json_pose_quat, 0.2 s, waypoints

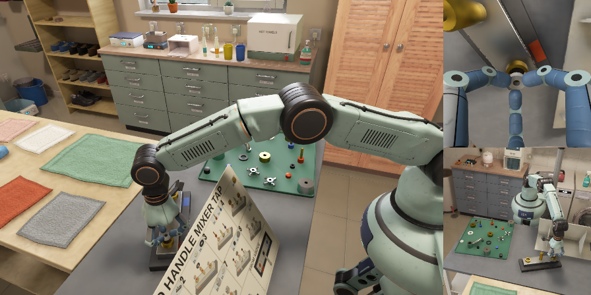R 613 282 82, 1 1 -100, -80 60 0, 18, tips 0 -17 132, 15 7 132, -15 6 132. Base. Camera 262 685 738, 32 -75 -59, -93 -36 -5
{"arm": {"position": [0.613, 0.282, 0.082], "rotation": [0.006, -0.449, 0.893, 0.003], "gripper": 0.018, "thumb": [0.000, -0.017, 0.132], "index": [0.015, 0.007, 0.132], "middle": [-0.015, 0.006, 0.132]}, "base": [0.000, 0.000, 0.000]}

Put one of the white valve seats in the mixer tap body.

{"arm": {"position": [0.612, 0.283, 0.066], "rotation": [0.014, -0.449, 0.893, -0.002], "gripper": 0.003, "thumb": [0.000, -0.010, 0.127], "index": [0.009, 0.003, 0.128], "middle": [-0.009, 0.002, 0.127]}}
